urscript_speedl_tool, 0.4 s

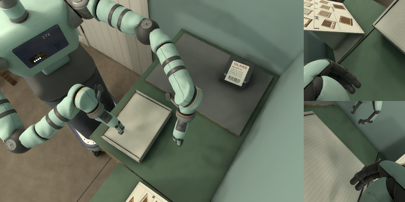R -191 823 289, -3 100 2, 81 3 -58, 47, tips 13 10 104, 18 69 105, 4 69 105. L 70 810 246, 19 98 9, 36 -15 92, 29, tips 13 -18 104, 18 -59 105, 3 -60 105. Base. Camera 925, -5 90 43, 100 5 0

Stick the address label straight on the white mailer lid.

speedl(in_tool([0.000, 0.000, 0.000, 0.00, 0.00, 0.00]), a=5) # right
rq_move(107) # right
set_thumb([0.000, 0.000, 0.000]) # right
set_index([0.000, 0.000, 0.000]) # right
set_middle([0.000, 0.000, 0.000]) # right
speedl(in_tool([-0.104, 0.256, 0.049, -0.46, -0.39, 0.30]), a=5) # left
rq_move(167) # left
set_thumb([0.000, 0.009, 0.001]) # left
set_index([0.000, -0.006, 0.001]) # left
set_middle([0.000, -0.001, 0.004]) # left
set_base([0.000, 0.000, 0.000])
